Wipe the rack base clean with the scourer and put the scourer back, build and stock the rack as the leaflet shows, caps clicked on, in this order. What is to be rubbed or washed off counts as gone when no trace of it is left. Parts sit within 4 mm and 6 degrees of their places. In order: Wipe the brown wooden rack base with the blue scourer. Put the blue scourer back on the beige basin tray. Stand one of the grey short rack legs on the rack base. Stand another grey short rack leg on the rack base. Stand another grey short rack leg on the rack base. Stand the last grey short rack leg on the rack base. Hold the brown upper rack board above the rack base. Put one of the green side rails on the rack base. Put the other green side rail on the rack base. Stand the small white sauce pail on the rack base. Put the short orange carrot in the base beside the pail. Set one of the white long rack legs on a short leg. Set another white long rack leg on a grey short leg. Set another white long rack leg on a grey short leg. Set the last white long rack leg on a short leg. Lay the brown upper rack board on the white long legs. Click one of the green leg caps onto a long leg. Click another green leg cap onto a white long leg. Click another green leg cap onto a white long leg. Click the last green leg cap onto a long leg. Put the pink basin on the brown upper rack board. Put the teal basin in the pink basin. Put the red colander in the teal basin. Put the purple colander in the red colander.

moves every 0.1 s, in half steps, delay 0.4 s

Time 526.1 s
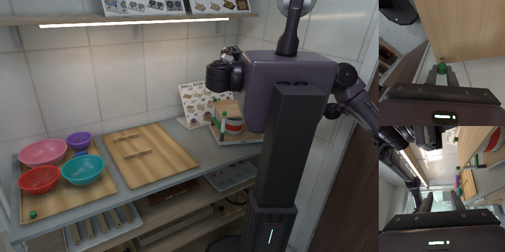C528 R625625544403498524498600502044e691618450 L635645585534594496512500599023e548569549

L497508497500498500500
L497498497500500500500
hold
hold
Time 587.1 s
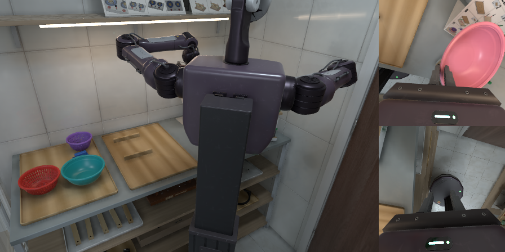C528 R585666505501600500575500434042e648566484 L518621575519595525559469574011e443549521

L588514528502526500500
L597522530502528500500
L597528530502528500500
L590528527502528500500
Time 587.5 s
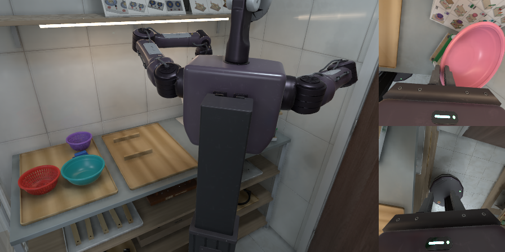C528 R585666505501600500575500434042e648566484 L535620581524595521571468563011e457548528

L579528524502524500500
L550534514502514498500
L519538504502506498500
L502524500
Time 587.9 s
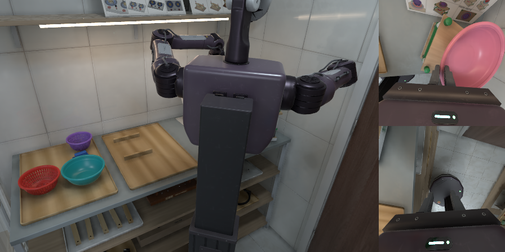C528 R585666505501600500575500434042e648566484 L556626588527595516583469546011e479551534

hold
hold
hold
hold
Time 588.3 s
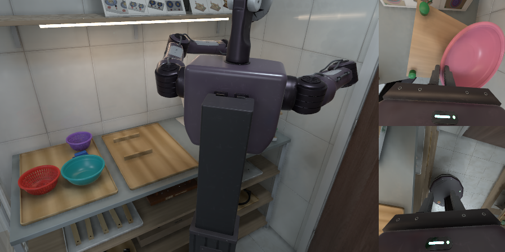C528 R585666505501600500575500434042e648566484 L566634591529595513587468537011e487555535

hold
L496498499
L494498499
hold
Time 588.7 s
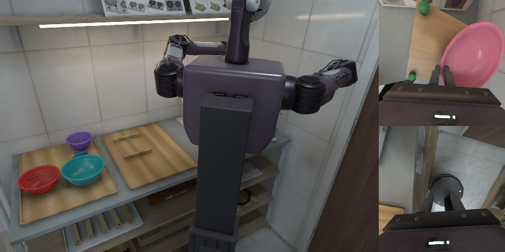C528 R585666505501600500575500434042e648566484 L565634591529595513587468538011e487555535

hold
hold
L499506496
L501512494
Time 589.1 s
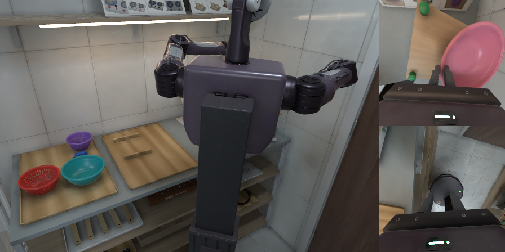C528 R585666505501600500575500434042e648566484 L565634591529595513587468538011e487555535

L501516494
L501514494502500500500
L499512494
L499510496
hold
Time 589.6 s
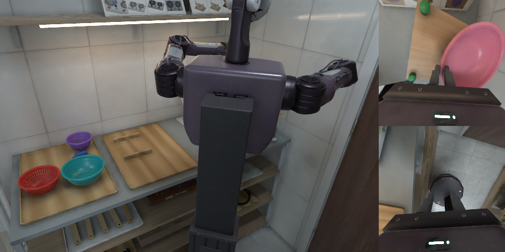C528 R585666505501600500575500434042e648566484 L565636591529595513587468538011e487556535

hold
hold
L496498499
L496498499500500500520
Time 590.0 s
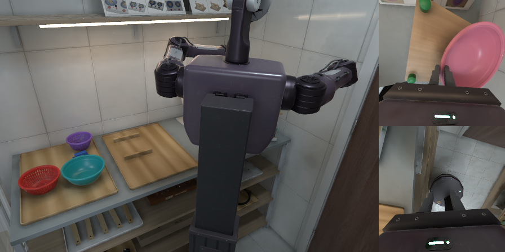C528 R585666505501600500575500434042e648566484 L566639591529595514587468537011e487557535

hold
hold
hold
hold
hold
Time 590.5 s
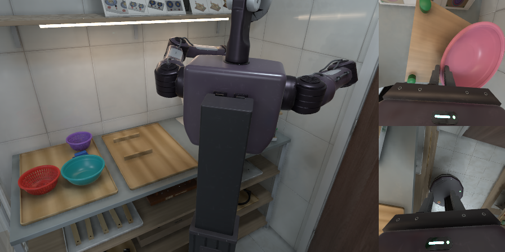C528 R585666505501600500575500434042e648566484 L565639591529595514587468537011e488557535

hold
hold
L497476497
L497454497
L499448496
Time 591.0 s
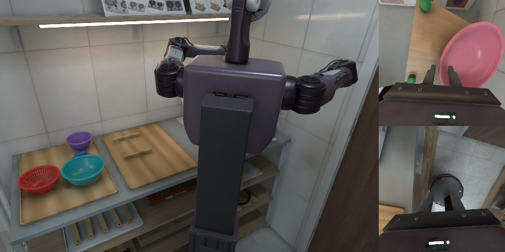C528 R585666505501600500575500434042e648566484 L565639591529595514587468537031e487557535

L499456496
L497474497
L498492498
hold
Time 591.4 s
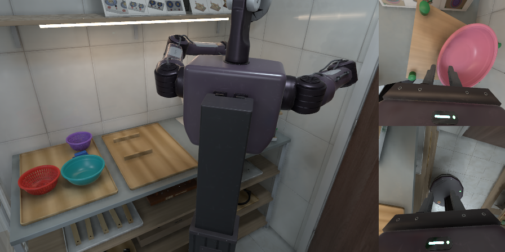C528 R585666505501600500575500434042e648566484 L565632591529595514587468537031e487554535

hold
hold
hold
hold
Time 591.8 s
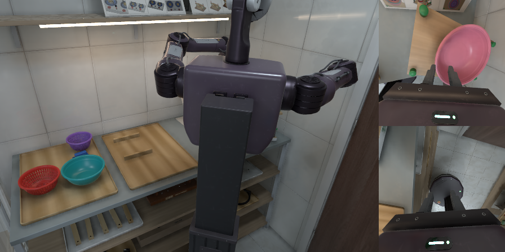C528 R585666505501600500575500434042e648566484 L565628591529595514587468537031e487552534

L497498495
hold
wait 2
B502498505
B507490518
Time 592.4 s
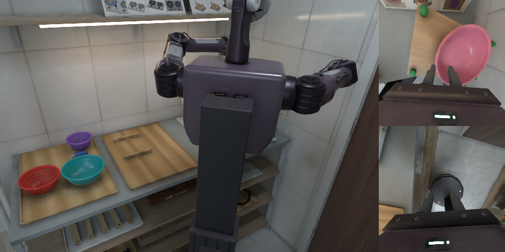C528 R585666505501600500575500434042e648566484 L565629591529595514587468537031e487552534

B515480536
B522472551
B526467559
B526466560
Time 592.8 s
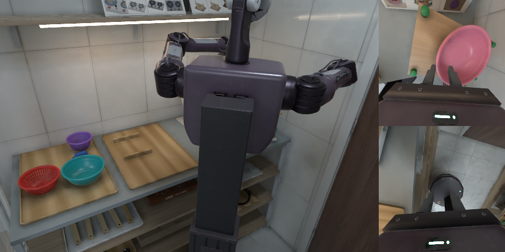C528 R585666506501600501577500436042e649566488 L563628592529595515586468539031e486552534

B524469555
B519476544
B512486528
hold
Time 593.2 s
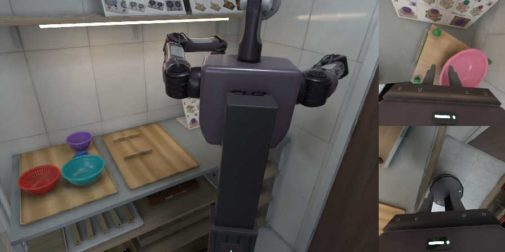C528 R588666522500600500586500450042e653566514 L552629603525595519578468554031e485553532

hold
hold
hold
hold
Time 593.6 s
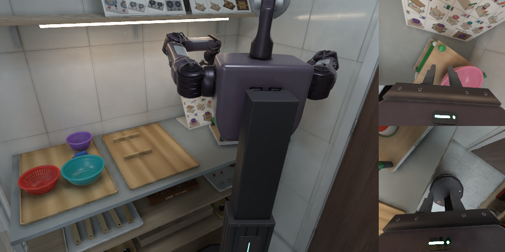C528 R587666530500600500591500458042e652566528 L544629607524595521573468561031e483552530

hold
L500500500
hold
hold
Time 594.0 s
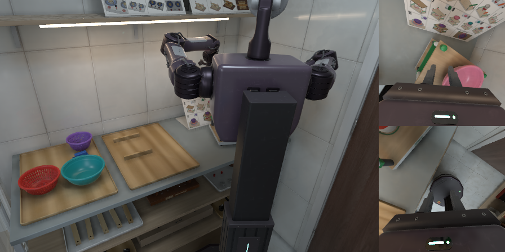C528 R586666529501600501591500458042e653566528 L543628606524595521573468560031e484552531

L471506478498498500495
L442516461497496503500
L420524452495492505500
L410526444493492506500
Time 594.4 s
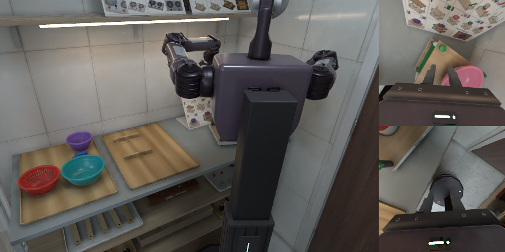C528 R587666530501600501591500458042e653566528 L544629607524595521573468560031e484552531

L405528441491492504500
L407528441491492504500
L409528440493492506500e440504462
L409528442493492506500
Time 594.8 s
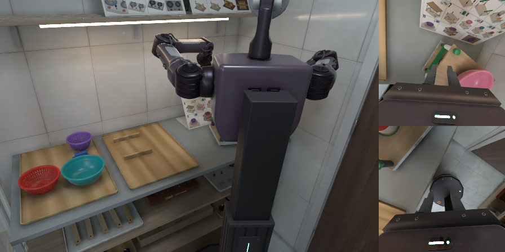C528 R587666530500600501591500458042e653566528 L528633597520596519571473565026e469554525

L409526442493492506500
L407528443491492506500
L407528443491492506500
L409528442493492506500
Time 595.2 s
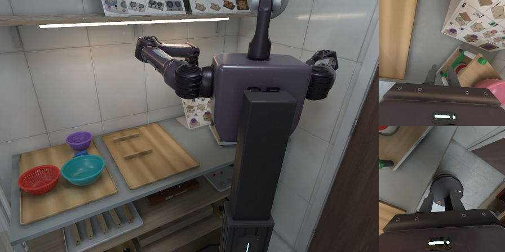C528 R586666530501600501591500458042e653566528 L508640584515598514568479571026e454555516

L409526440493492506500
L409526440491492506500e465506450
L409526442493492506500
L409526442493492506500
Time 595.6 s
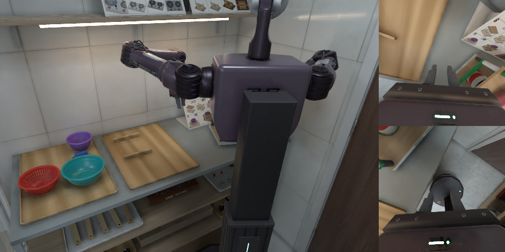C528 R586666530501600501591500458042e653566528 L487646572511599510564486576026e442559504

L411528442491492506500
L409528442491492506500
L409526442493492506500
L409526442493492506500
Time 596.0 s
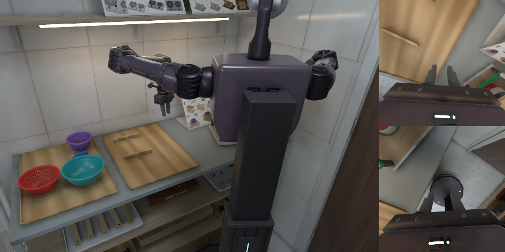C528 R586666530501600501591500458042e653566528 L467653559506600505559492580026e434561491

L411526442493490506500
L411526440493492506500
L409526442493492506500
L409526442493492506500
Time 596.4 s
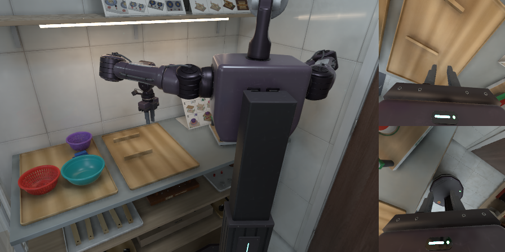C528 R586666530501600501591500458042e653566528 L446659546503600499554500584026e429566479

L411526442493492506500
L412526444493492508500
L411524442493492508500
L411524442493490506500
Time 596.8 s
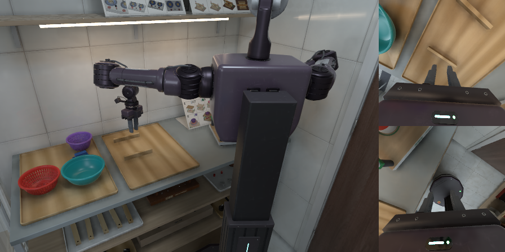C528 R586666530501600501591500458042e653566528 L426665533499600493549506587026e427569469

L409526442493492506500
L412524444493492506500
L428520452493492506500
L448514466495496505500
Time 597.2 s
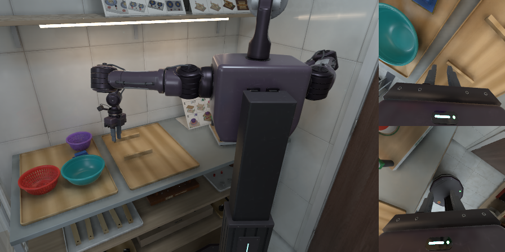C528 R586666530501600501591500458042e653566527 L406671521496599488542513590026e427570465

L473506481
hold
L503496495
hold
